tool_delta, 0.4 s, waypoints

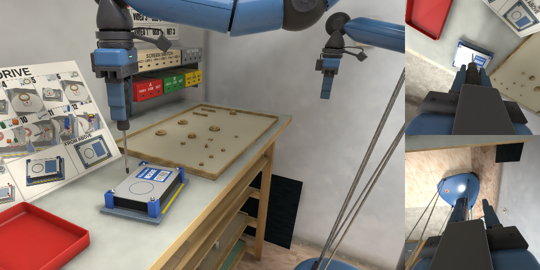R 431 210 967, -1 100 0, 39 0 92, 45. L -159 162 548, 0 100 -1, 10 1 99, 30. Base. Camera 360, 1 36 93, 100 -2 0

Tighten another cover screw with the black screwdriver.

L503480500500499417470 B500500500
